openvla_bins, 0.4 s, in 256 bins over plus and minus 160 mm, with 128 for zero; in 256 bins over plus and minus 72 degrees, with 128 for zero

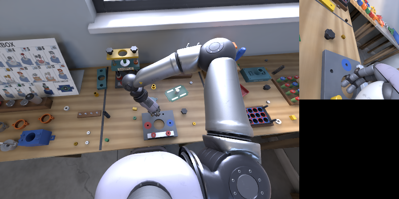R 13 57 593, 0 46 89, 81 51 -27, 28, tips 13 19 105, 20 60 106, 5 60 106, -8 33 55. Base. Head -6 63. Camera 614, 0 -45 -89

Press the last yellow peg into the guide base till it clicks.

136 79 134 129 107 88 90 128 128 128 128 128 128 128 128 128 128 128 128 128 128 128 128 128
